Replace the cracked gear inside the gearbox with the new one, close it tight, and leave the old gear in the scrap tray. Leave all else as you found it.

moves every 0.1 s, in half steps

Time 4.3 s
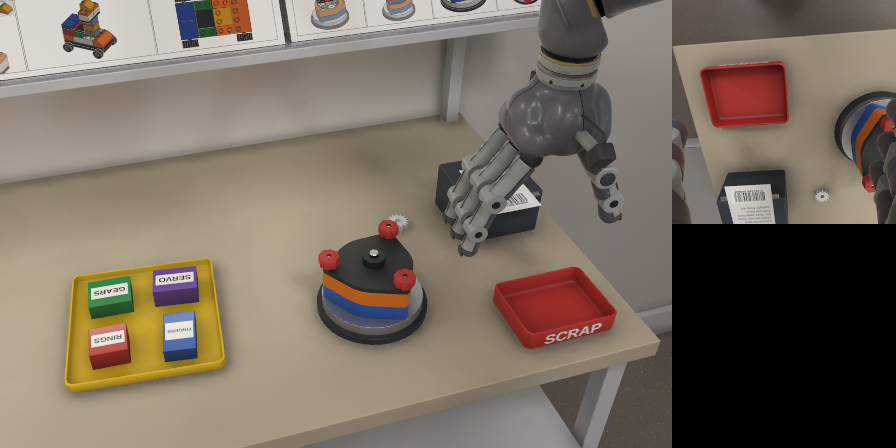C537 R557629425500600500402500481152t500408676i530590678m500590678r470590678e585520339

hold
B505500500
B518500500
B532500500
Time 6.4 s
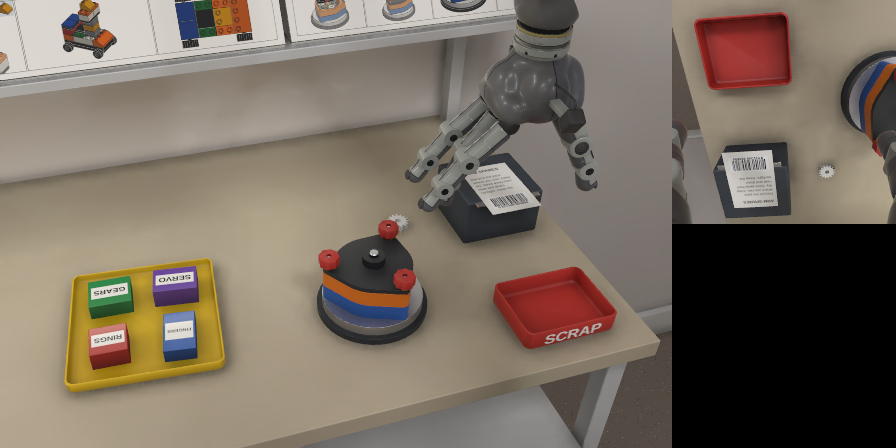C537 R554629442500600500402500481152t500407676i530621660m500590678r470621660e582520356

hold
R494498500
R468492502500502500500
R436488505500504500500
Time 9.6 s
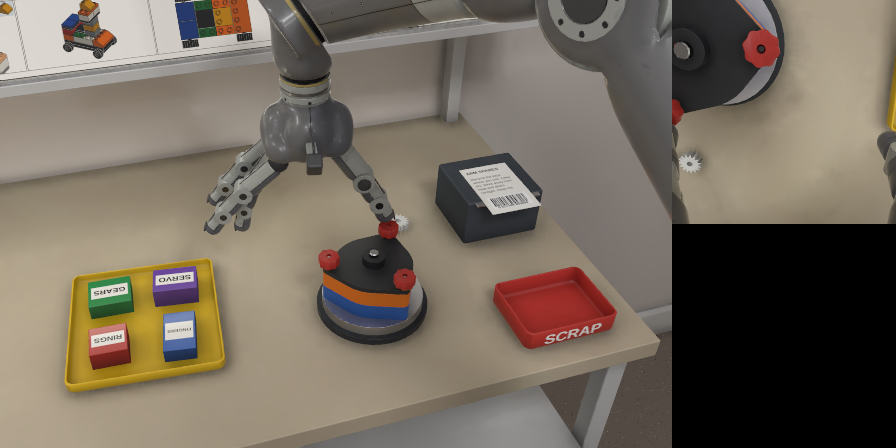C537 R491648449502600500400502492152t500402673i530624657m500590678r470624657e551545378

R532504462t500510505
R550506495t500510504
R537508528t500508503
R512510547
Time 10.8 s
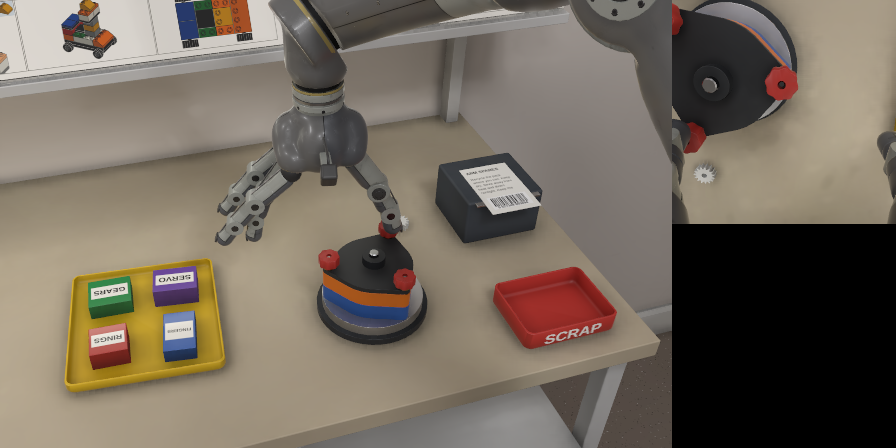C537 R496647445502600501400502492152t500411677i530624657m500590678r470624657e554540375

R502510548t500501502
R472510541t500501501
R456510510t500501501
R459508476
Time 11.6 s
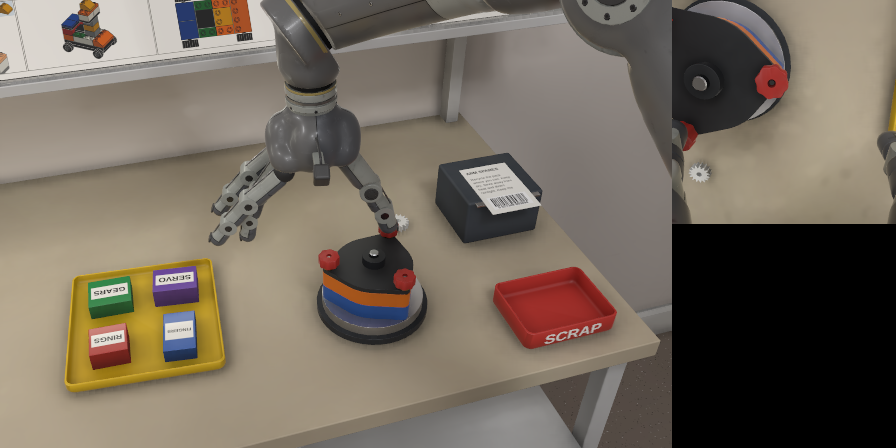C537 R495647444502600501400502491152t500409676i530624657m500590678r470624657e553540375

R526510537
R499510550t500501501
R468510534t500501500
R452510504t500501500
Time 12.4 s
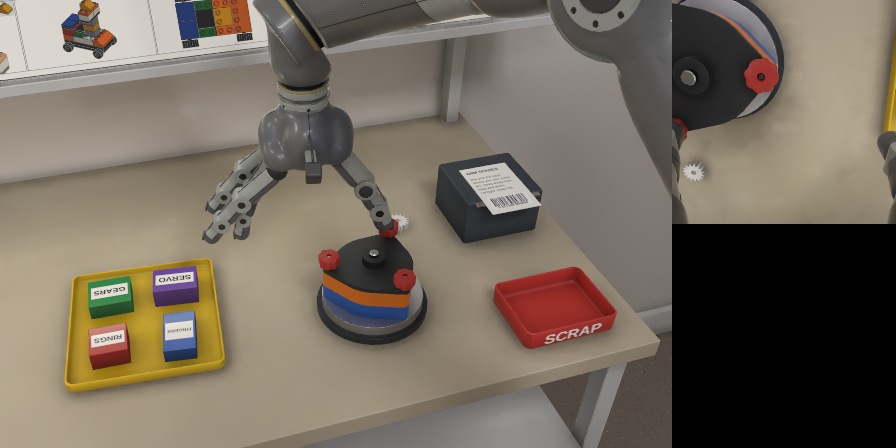C537 R492647444502600501400502492152t500406675i530624657m500590678r470624657e552541376

R543506520t500506503
R524508543
R488510547
R461510530t500501501
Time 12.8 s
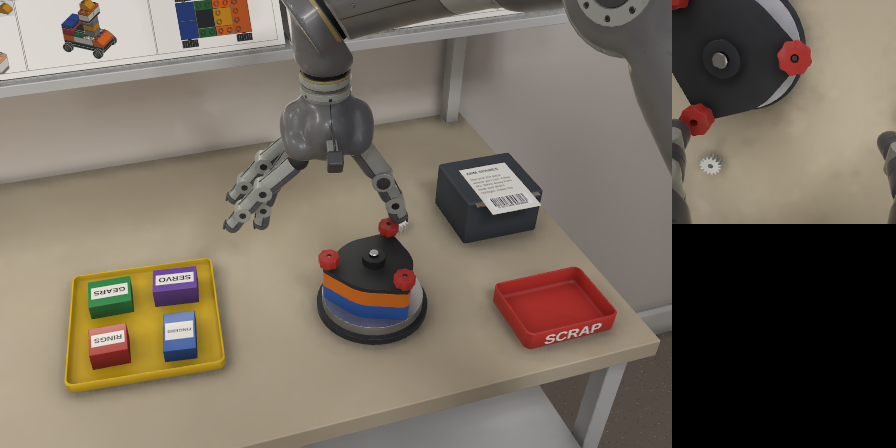C537 R496647450502600500400502493152t500408676i530624657m500590678r470624657e553543379

R456510494
R466506466t500505502
R498504460
R527506473t500508503
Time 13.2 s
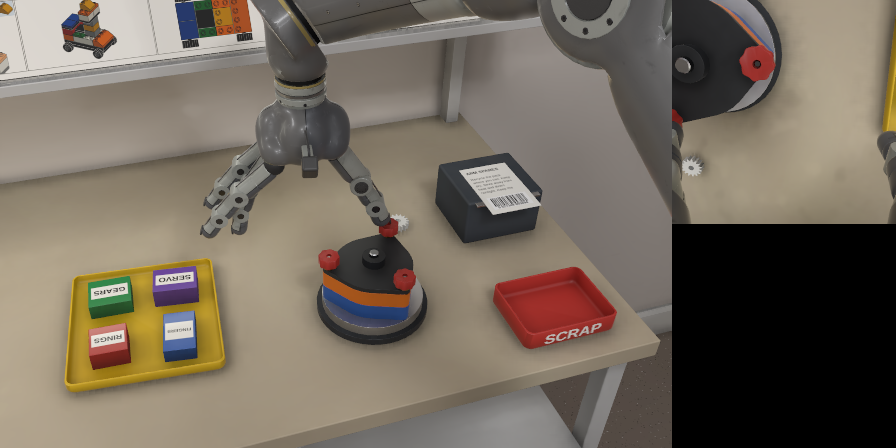C537 R491647447502600501400502492152t500406675i530624657m500590678r470624657e551543377

R527506487t500507503
hold
hold
Rt500501500
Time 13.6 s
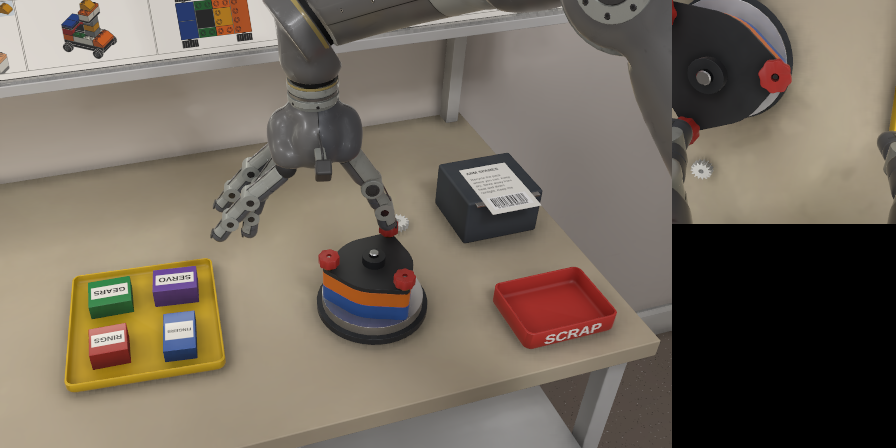C537 R494647445502600501400502491152t500411677i530624657m500590678r470624657e553541376

R506510500t500500501
R522510507t500499500
R535510518
R516512535t500498499
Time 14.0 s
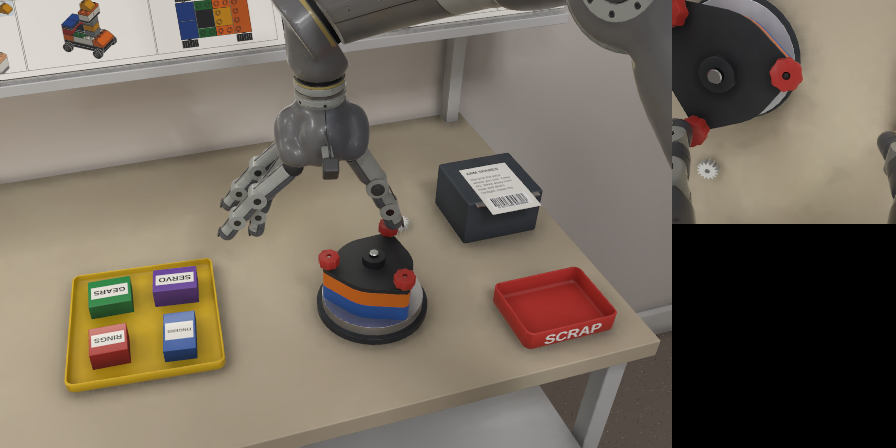C537 R497647446503600501400503492152t500412678i530624657m500590678r470624657e554540376

R486512545t500496498
R461512522t500497498
R455508488t500500499
R476504459
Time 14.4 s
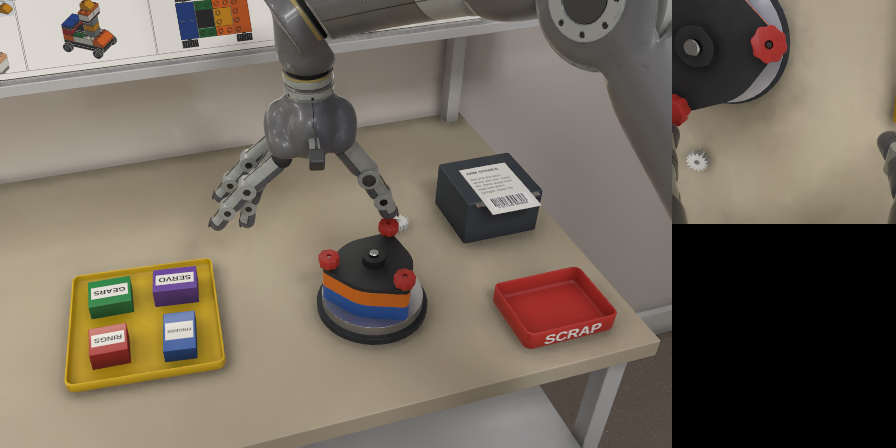C537 R491648450502600500400502493152t500402673i530624657m500590678r470624657e550546379

R505504448t500506503
R536504468t500507504
R550506499t500507504
R534506532t500506503
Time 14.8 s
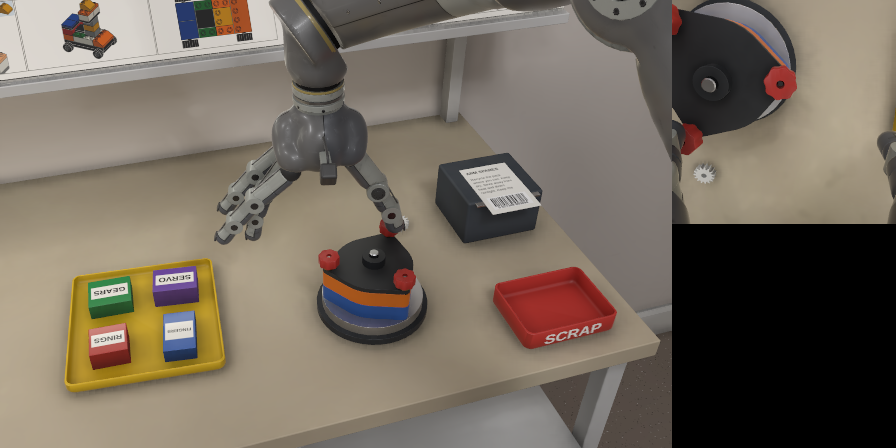C537 R496647444502600501400502492152t500407676i530624657m500590678r470624657e555540375

R507508550
R474508539
R455506514
R467502482
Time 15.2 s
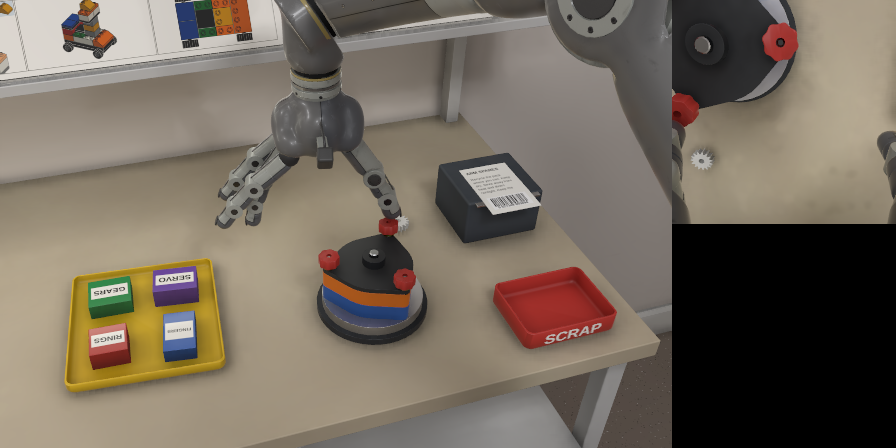C537 R493647452502600500400502493152t500406675i530624657m500590678r470624657e551546380

R490494462
R502484468t500506502
R505474488500506504500
R512476499500524502500t500499500
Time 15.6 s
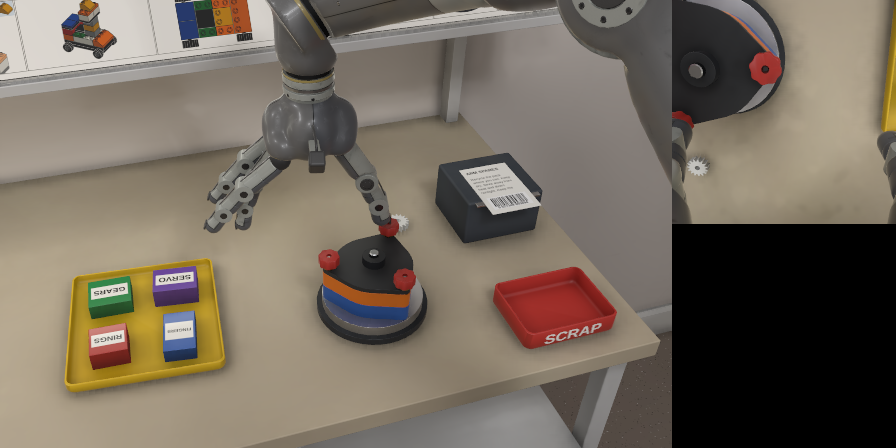C537 R492645446501600500400501493152t500411677i530624657m500590678r470624657e553541376

R522484499498546502500t500496499
R532490498500564502500e503482480
R538494500500576500500e501480476
R540496498500580500500
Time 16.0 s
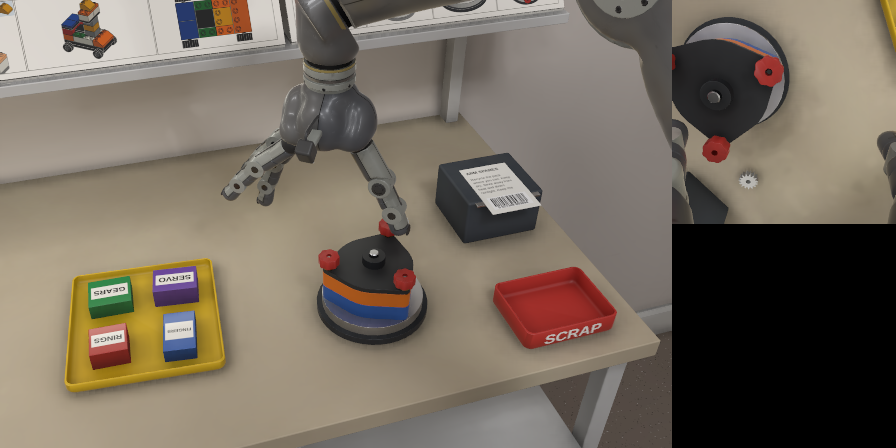C537 R498642446500600500408500539152t500408676i530624657m500590678r470624657e554537372

R540502498500580500500
R536506498500570500500
R526506499500554500500
R514506499500530500500
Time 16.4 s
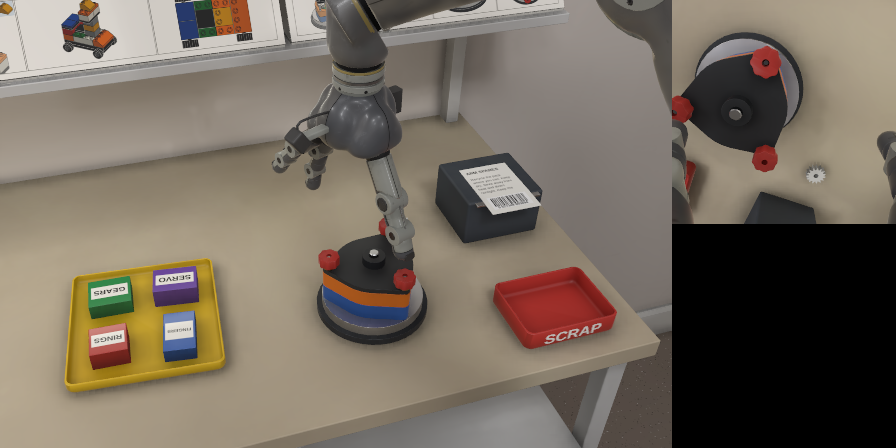C537 R506642446500600500441500581152t500407676i530624657m500590678r470624657e555534369

hold
hold
R500500500
hold
hold
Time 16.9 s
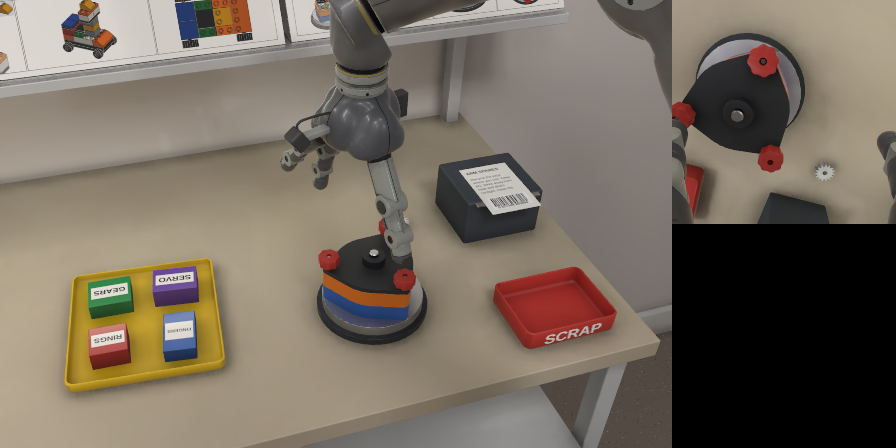C537 R507643446500600500444500583152t500407676i530624657m500590678r470624657e555534368

R500522502
R496542500
R487534485
R482514465
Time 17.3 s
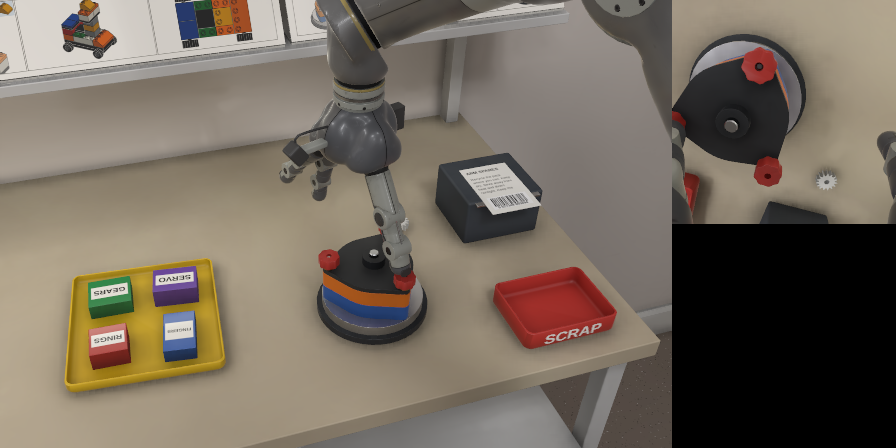C537 R506648445501600500444501583152t500406676i530624657m500590678r470624657e553536370

R506512458
R537510472502502502500
R546510506t500503501
R536506538
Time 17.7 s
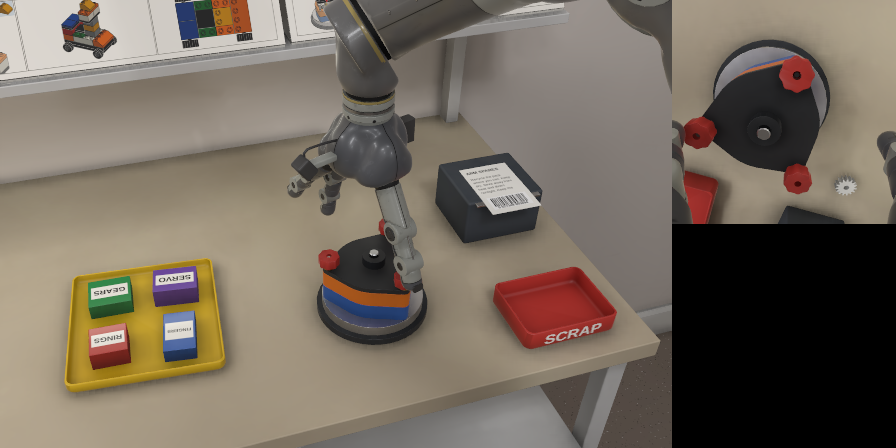C537 R509648439501600498444502583152t500406675i530624657m500590678r470624657e555533367

R503504550
R470502542t500506502
R452502508t500508504
R453504472t500510504
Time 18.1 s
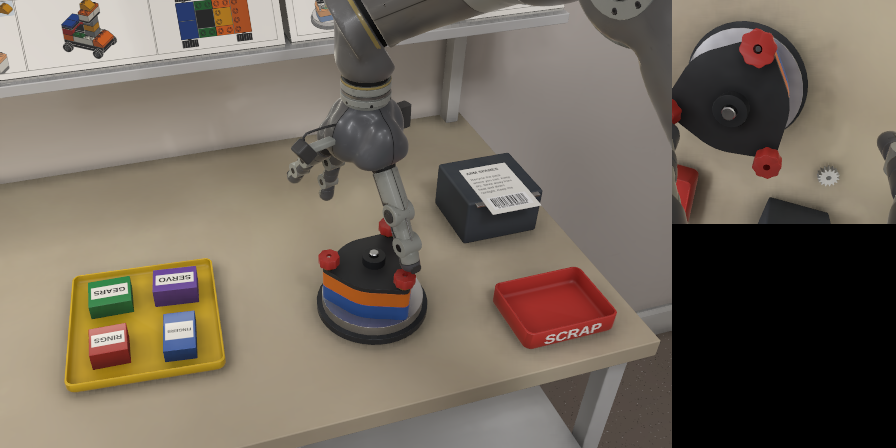C537 R507648447501600498443502582152t500403673i530624657m500590678r470624657e553537372

R482506453t500510504
R516506451t500509504
R539508478
R547510510
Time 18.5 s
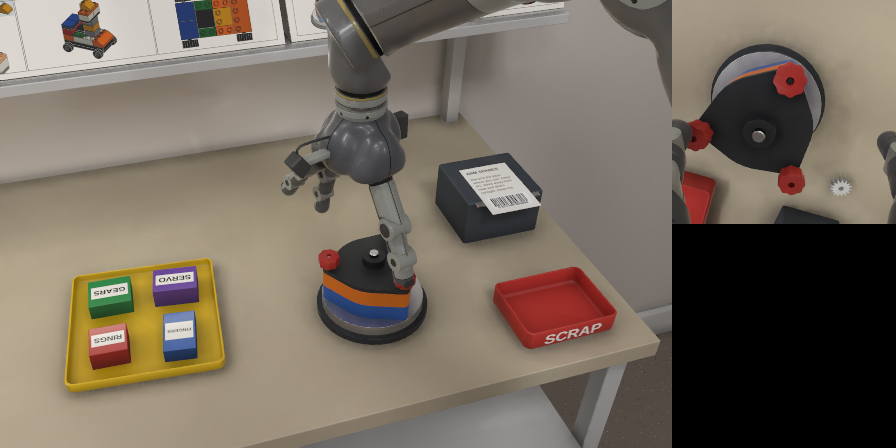C537 R507647440502600498443502582152t500411677i530624657m500590678r470624657e555533367

R528512541t500501501
R499512552t500501501
R468510534
R452506504
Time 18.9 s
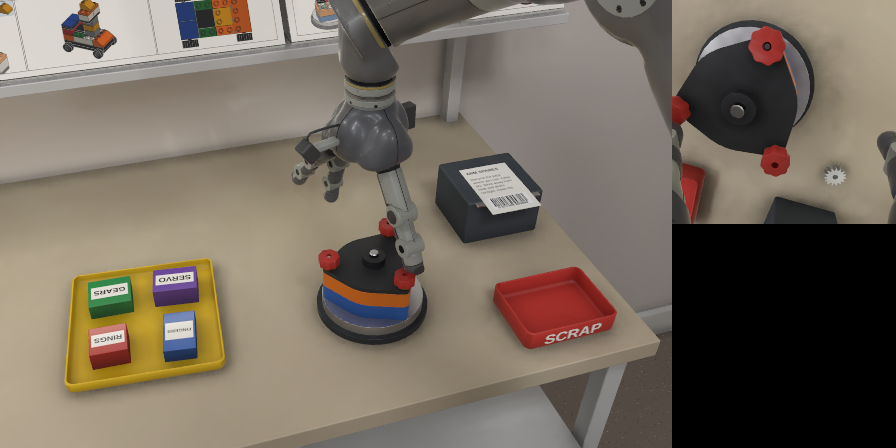C537 R509648447502600497444503583152t500404674i530624657m500590678r470624657e554537372

R462506470
R489506450t500509504
R524506459
R545508484
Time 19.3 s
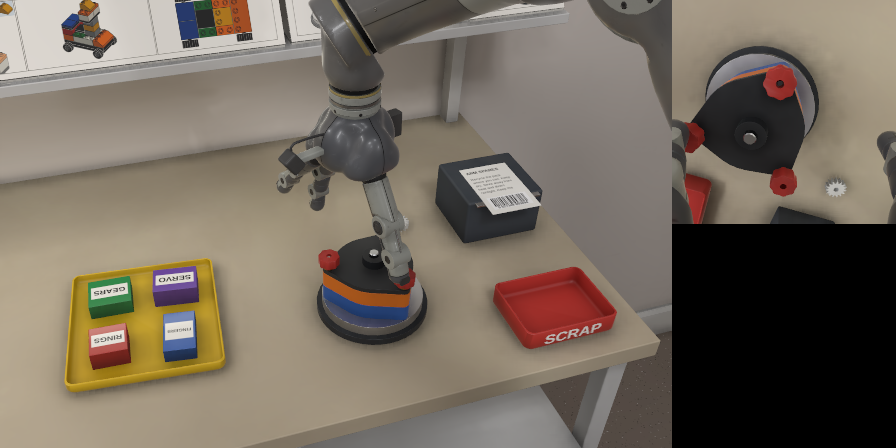C537 R507647440502600498443503582152t500410677i530624657m500590678r470624657e554534368

R541512518t500504501
R524512545t500502500
R488510547t500502501
R462508532
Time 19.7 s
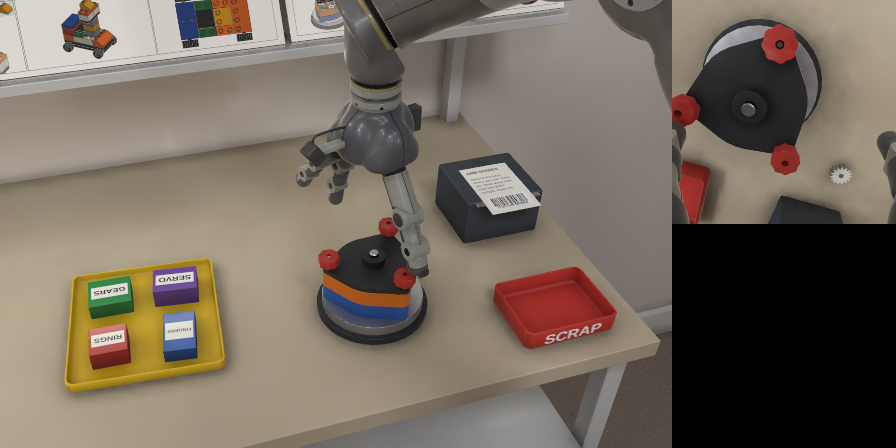C537 R511648446502600497445503583152t500405675i530624657m500590678r470624657e555536371

R452506494t500507503
R464506462t500509504
R497506450t500509504
R530508460t500508503
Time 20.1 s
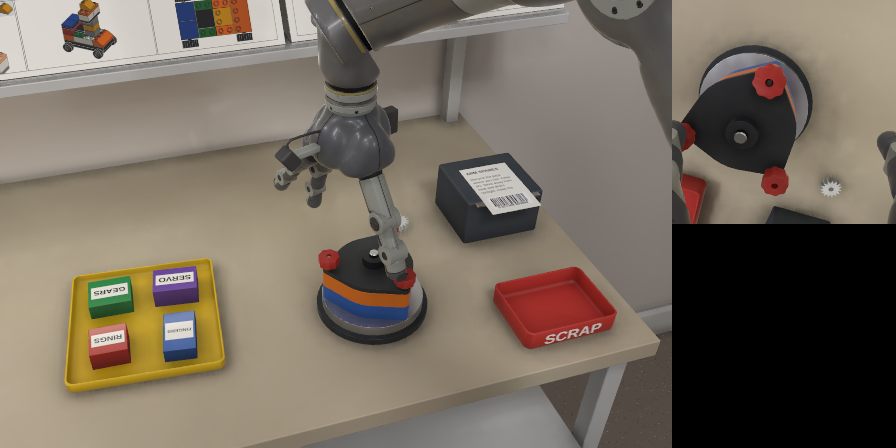C537 R505647441502600498443503582152t500408676i530624657m500590678r470624657e553535369

R546510494
R543510528
R514510547t500502501
R480510549
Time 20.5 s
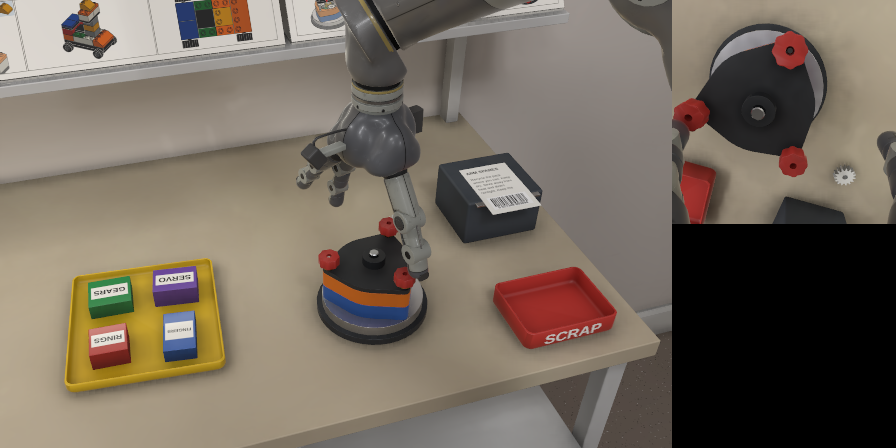C537 R512647444501600498445503583152t500407676i530624657m500590678r470624657e556535370

R459508520t500505502
R451506486t500507503
R474506459t500508504
R505506450
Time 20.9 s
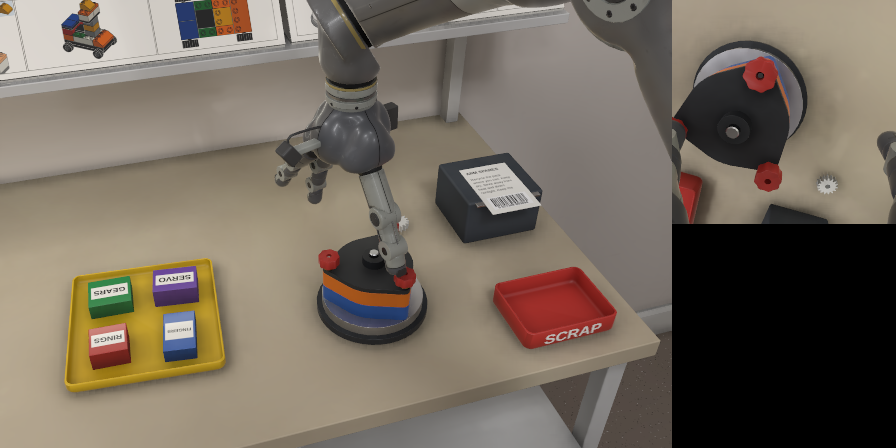C537 R505647443502600498444503582152t500407675i530624657m500590678r470624657e553536370

R535508470
R548510500
R536512532t500502501
R509512552t500502501
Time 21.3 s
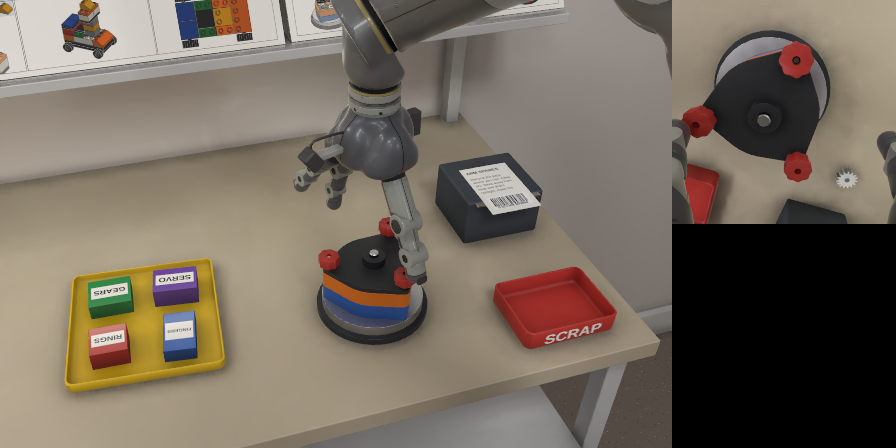C537 R512647442502600498444503583152t500408676i530624657m500590678r470624657e556534368

R476510541
R453506516
R463504482
R488506463t500509504
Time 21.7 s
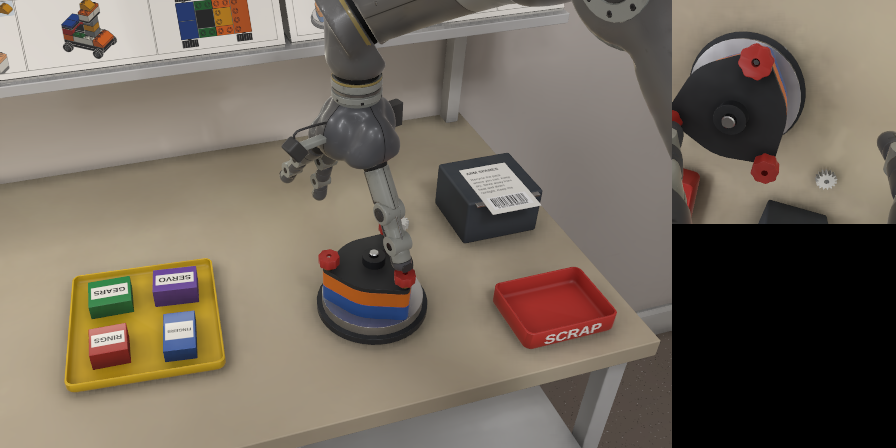C537 R506647446502600498444503583152t500406675i530624657m500590678r470624657e553537371

R500508470t500508503
R499512484
Rt500503501
Rt500502501
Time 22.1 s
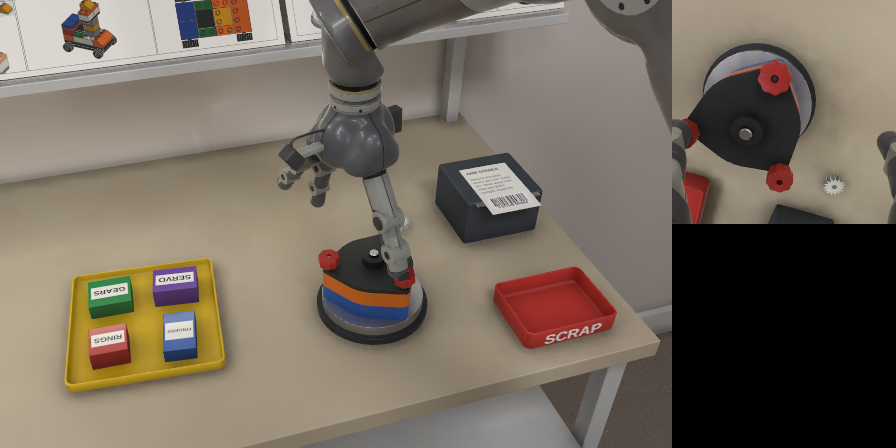C537 R506647442502600498444503583152t500410677i530624657m500590678r470624657e553535369

R504510498
R517510485t500502501
R531510478t500501500
R538510504
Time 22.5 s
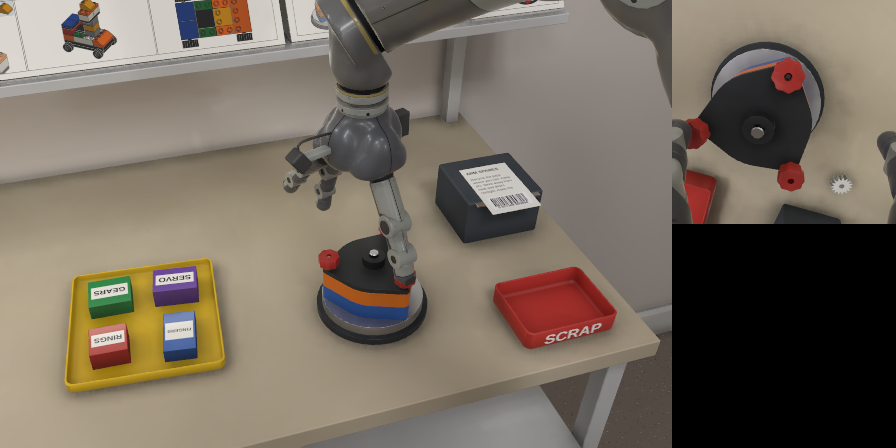C537 R509647440502600498444503583152t500411677i530624657m500590678r470624657e555533367

R530512537t500498499
R498510548
R468508538t500501501
R454506504
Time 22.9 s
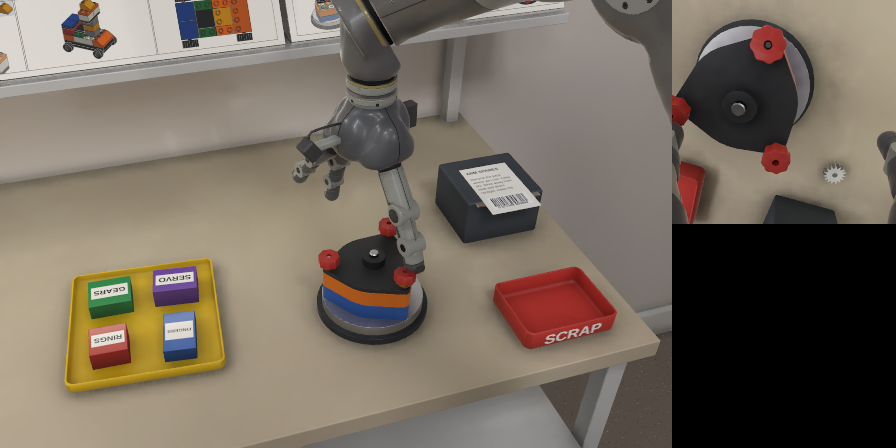C537 R509648447501600498444503583152t500404674i530624657m500590678r470624657e554537372

R456504470t500505503
R487504451t500506503
R522506453
R545508484e523474475
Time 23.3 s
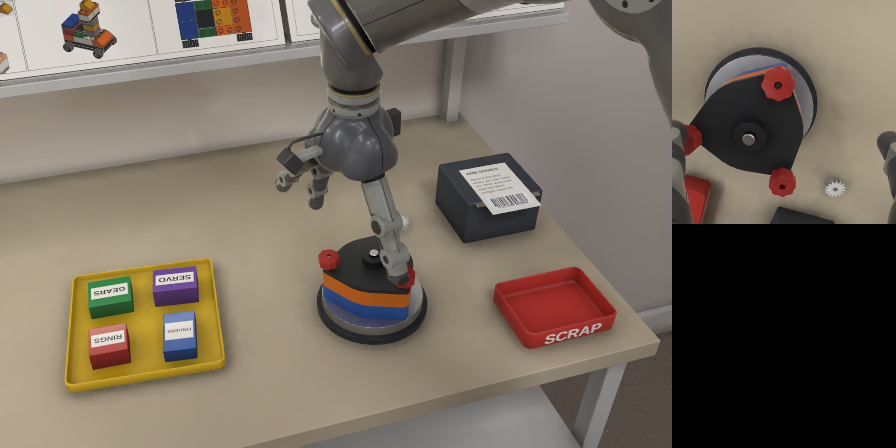C537 R506647440502600499444502583152t500408676i530624657m500590678r470624657e554534367

R549508518t500503501
R524508543
R495506550
R471502523
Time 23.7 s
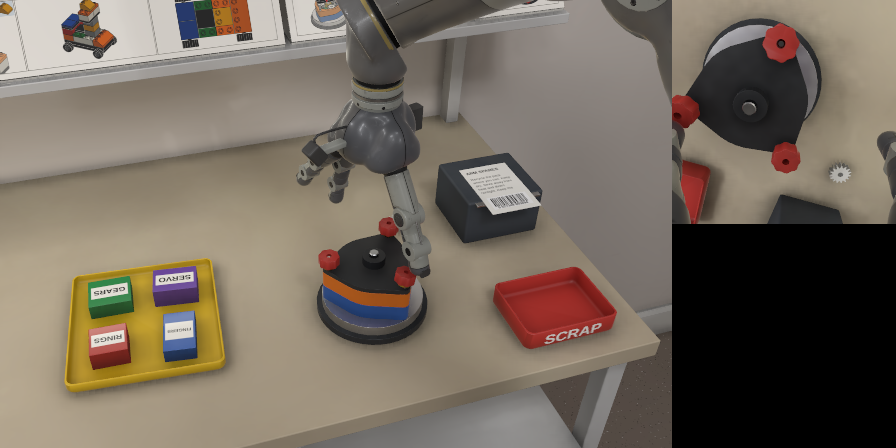C537 R511647446501600498444502583152t500405675i530624657m500590678r470624657e555536370

R464496492
R473482483t500506503
R488474493504504504500
R499478510502520502500t500501500
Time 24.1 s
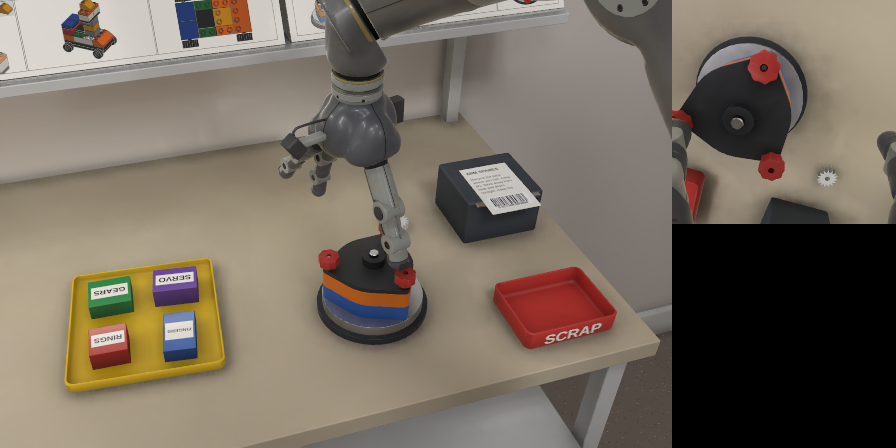C537 R506644445501600500445501583152t500410677i530624657m500590678r470624657e554535369

R499486520500538502500t500497499
R495492528500552500500
R496494532500564500500t500497499
R494498534502568500500
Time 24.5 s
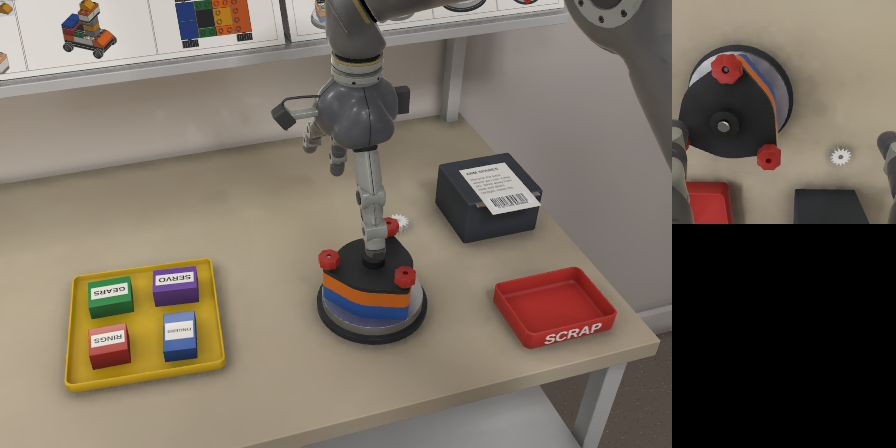C537 R505642451500600499480501598152t500407676i530624657m500590678r470624657e551538370

R496502534502566500500
R496504530500556500500
R497506524500544500500
R501506514502524500500
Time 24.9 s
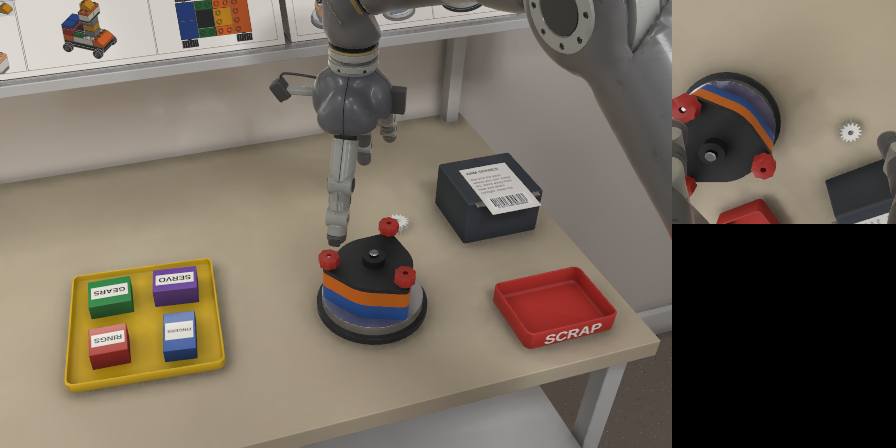C537 R504643457500600499524501597152t500408676i530624657m500590678r470624657e546543374

R500504504
R500500500500500502500
R500500500
hold
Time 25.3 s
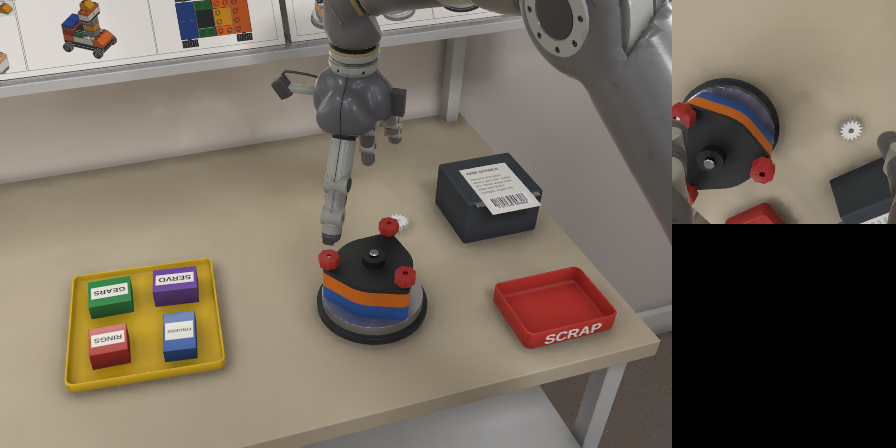C537 R504643458500600500527500596152t500408676i530624657m500590678r470624657e546543374

hold
R500522502
R498542504
R480534499
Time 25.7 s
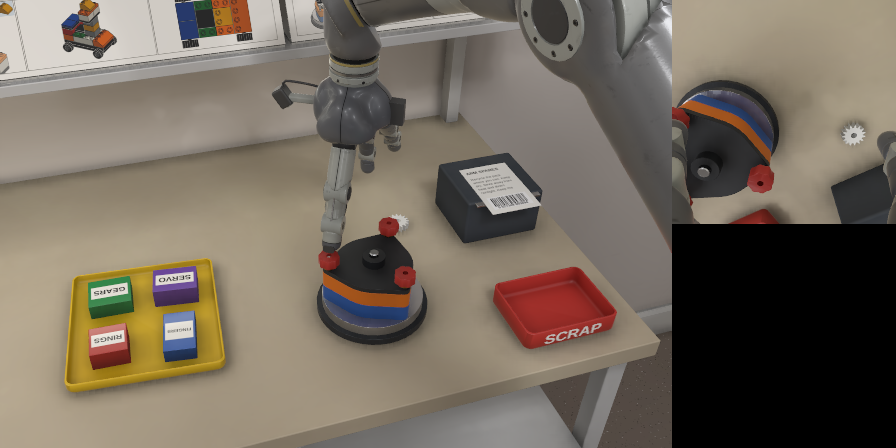C537 R504648458500600499527501596152t500407676i530624657m500590678r470624657e545545375

R463512490
R474512467
R502510454t500502500
R532508466
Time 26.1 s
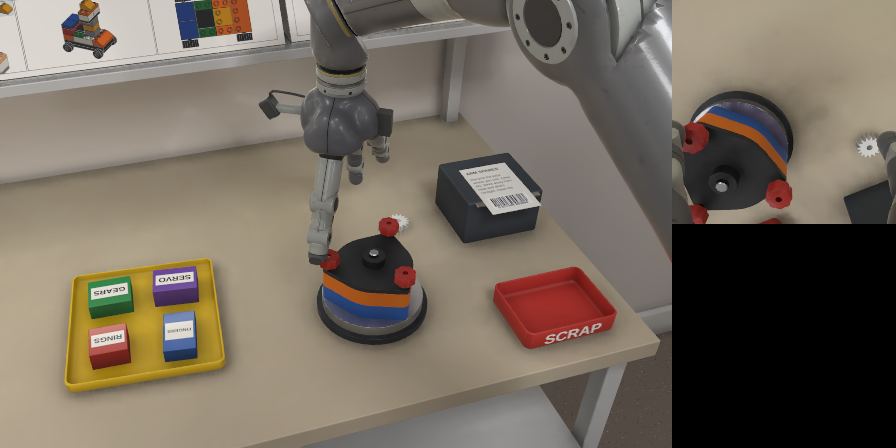C537 R501648453499600498527503596152t500406676i530624657m500590678r470624657e545543373

R550506497
R538504532t500503501
R513502551504500498500
R476502543t500507504
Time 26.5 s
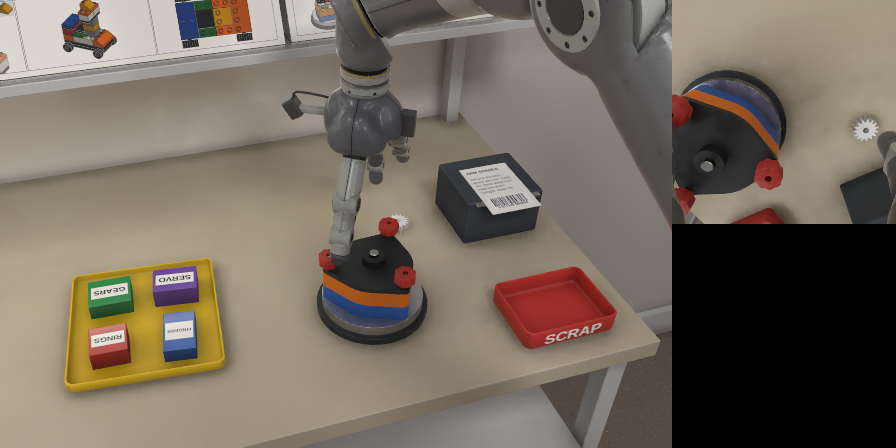C537 R507648457499600498527502596152t500402673i530624657m500590678r470624657e547543375

R451504519t500509505
R455506480t500510505
R476506455t500509504
R510508455t500508504
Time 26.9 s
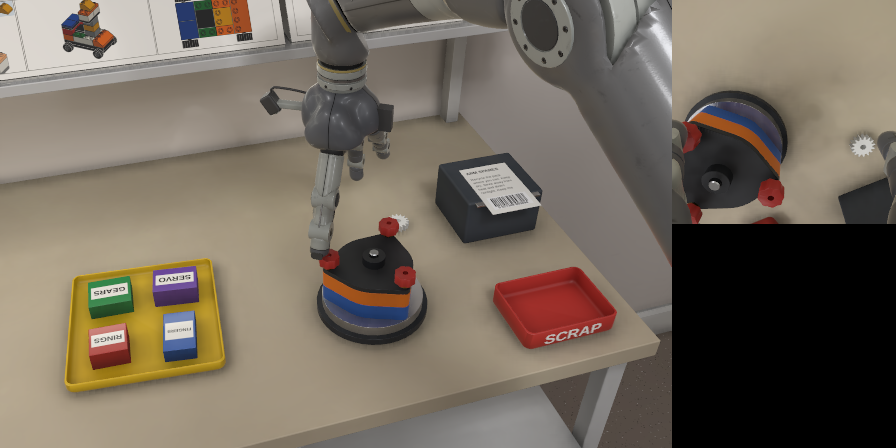C537 R500648455499600498527502596152t500409677i530624657m500590678r470624657e544545374

R537510470
R546512504t500503501
R536512536t500503501
R503510550
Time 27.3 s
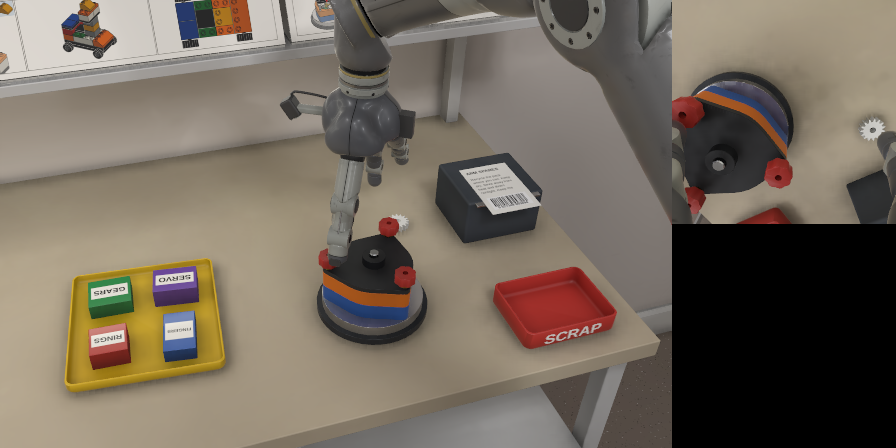C537 R507648454499600498528503596152t500405675i530624657m500590678r470624657e548542374

R470506542
R452506508
R455508474t500509503
R486508455
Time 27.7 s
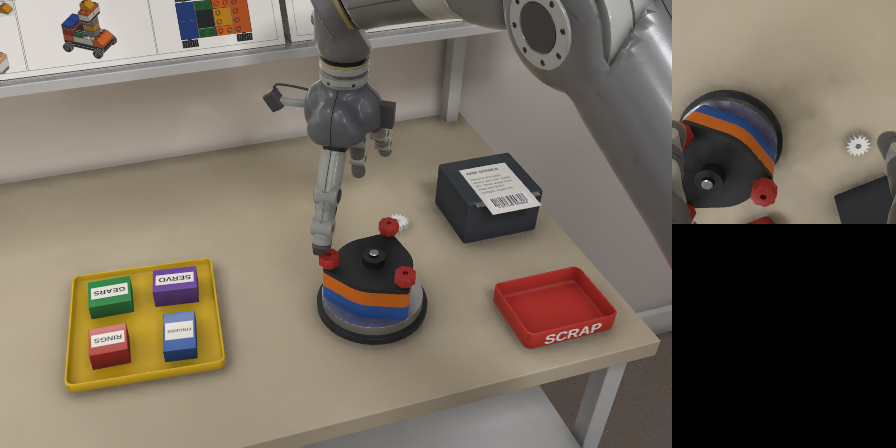C537 R500648457499600497527503596152t500408676i530624657m500590678r470624657e544547376

R518510453t500506502
R541510480
R549510512t500501501
R528512541t500501501
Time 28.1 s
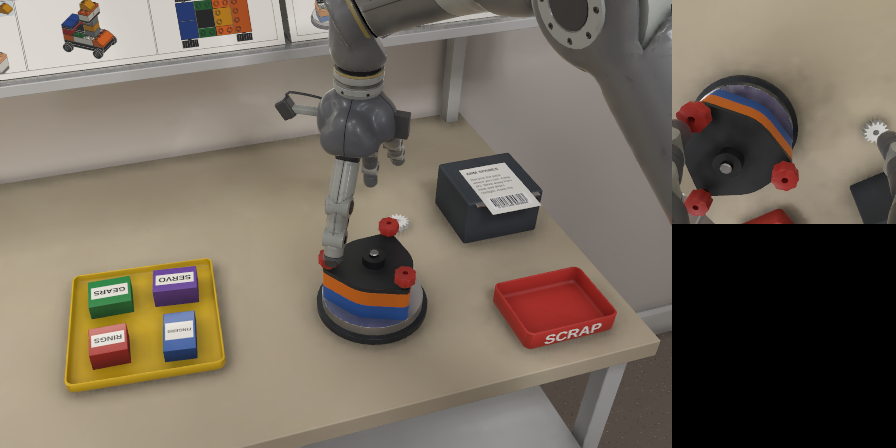C537 R506648453498600498528503596152t500409676i530624657m500590678r470624657e548541372

R497510552t500503502
R466508532
R450506501
R462506468t500508504
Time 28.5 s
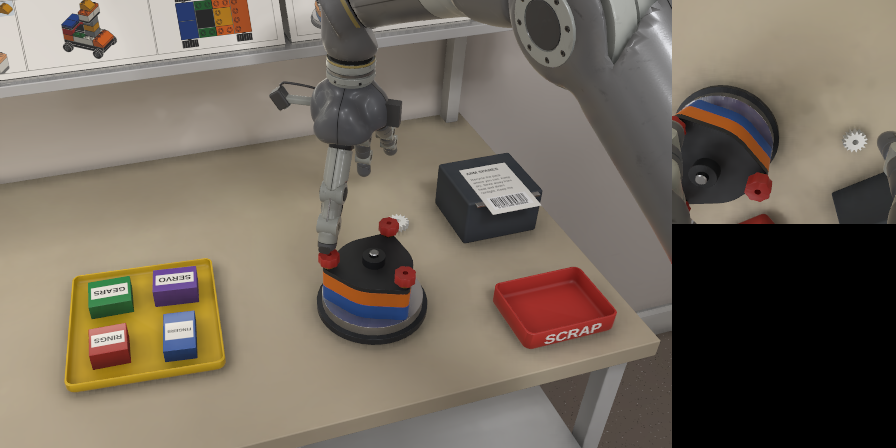C537 R502648458499600497527503596152t500406675i530624657m500590678r470624657e545547377

R489508450t500507503
R524510461
R547510486
R543510522t500503501
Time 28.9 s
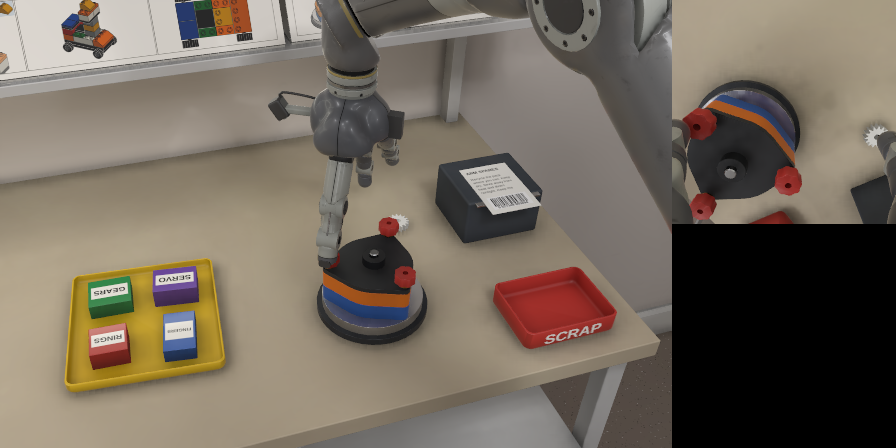C537 R505647451499600498528503596152t500409677i530624657m500590678r470624657e547541372

R524510547
R488508547t500505502
R457508528t500507503
R452508492t500508503
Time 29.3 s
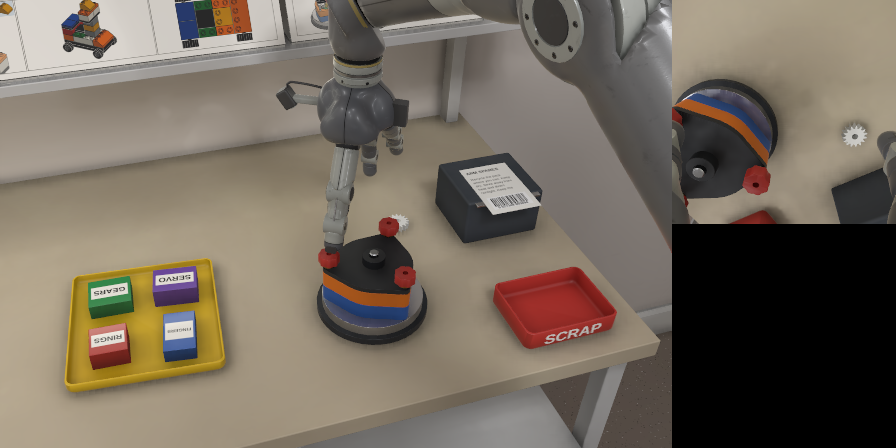C537 R504647459499600497527503596152t500405675i530624657m500590678r470624657e546547377

R464508462t500508503
R500508452t500507503
R530510460t500504502
R546512494t500502501
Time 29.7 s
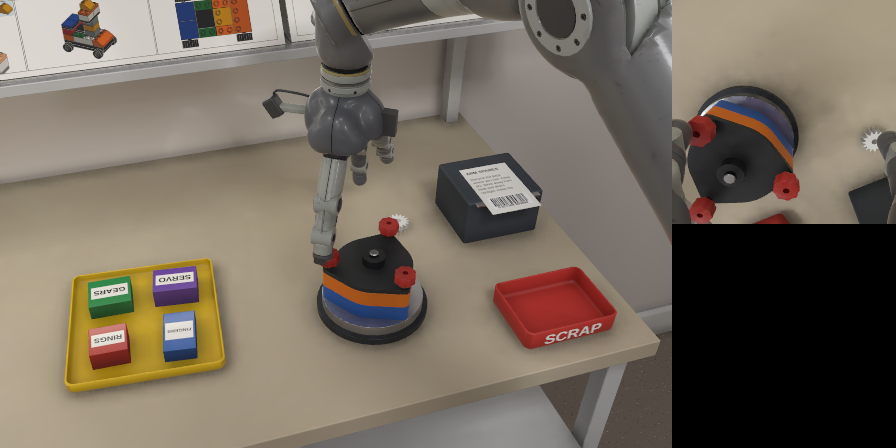C537 R503647451499600498527503596152t500411677i530624657m500590678r470624657e546542372

R543512528t500501501
R514510547
R484506547
R465506516
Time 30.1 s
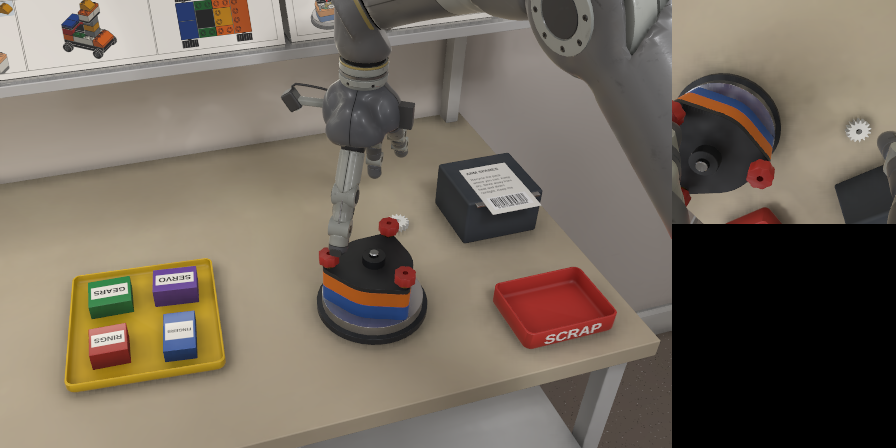C537 R506647459499600498527503596152t500404674i530624657m500590678r470624657e547545376

R465506484t500509504
R477508479
R488510491t500506502
Rt500503501
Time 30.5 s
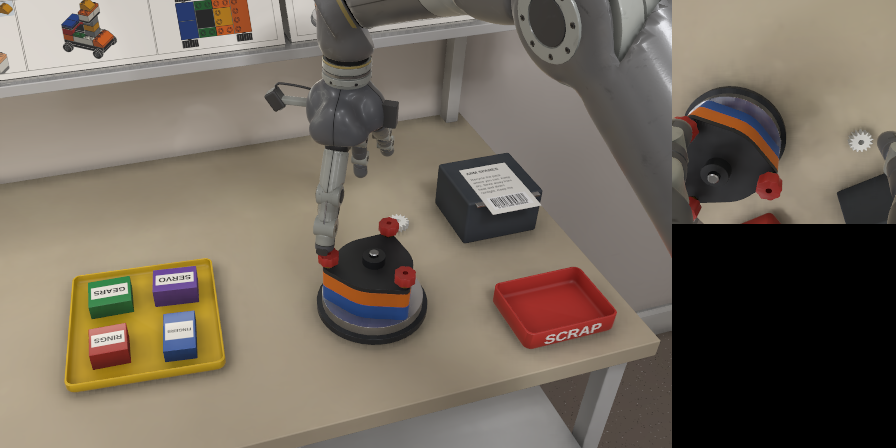C537 R502647457499600497527503596152t500411677i530624657m500590678r470624657e545545375

Rt500502501
R496512494t500501501
R497512476
R500512460t500499500
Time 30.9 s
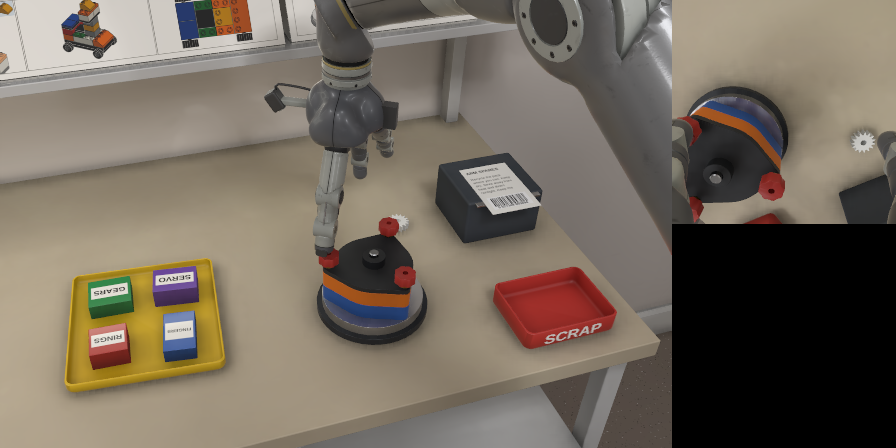C537 R502647456499600497527503596152t500411678i530624657m500590678r470624657e545544374

R523512473e500472468
R544512500t500496498
R534512530t500497498
R509508550t500499499
